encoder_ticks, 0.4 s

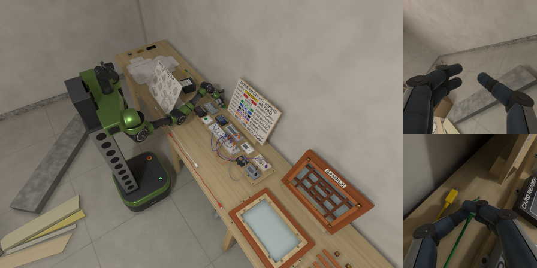R joints -17 60 50 -20 -69 138, 843 -120 40, 27 -65 -71, -75 -60 27, 0, tips 0 -8 143, 12 -2 141, -12 13 147. L joints 81 23 126 -21 -102 73, 15 767 137, -77 59 -25, 55 42 -72, 22, tips 0 20 145, 12 -20 147, -12 -19 147. Torso joints 379. Base. Camera -29 -1162 1360, 33 52 -79, 85 -53 0
1850,2725,2613,1826,1261,3614,0,0,-8,143,12,-2,141,-12,13,147,2964,2307,3487,1811,883,2874,22,0,20,145,12,-20,147,-12,-19,147,379,0,0,2048

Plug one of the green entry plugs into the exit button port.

1842,2758,2614,1824,1225,3610,0,0,-4,141,12,0,142,-12,-1,141,2964,2307,3487,1811,883,2874,22,0,19,145,12,-20,147,-12,-20,147,379,0,0,2048
